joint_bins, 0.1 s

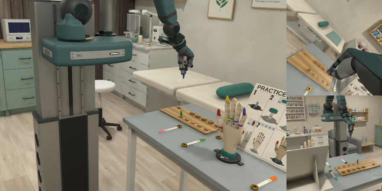R joints -90 39 115 -11 0, 46 543 279, 0 -1 -100, 0 100 -1, 0, tips 15 38 124, 17 52 126, 6 44 69. Torso joints 870. Base. Camera 1077 -367 587, -79 52 -31, 54 84 5

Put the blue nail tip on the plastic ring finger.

127 122 138 121 129 1 128 128 128 128 128 128 128 128 128 128 128 128 128
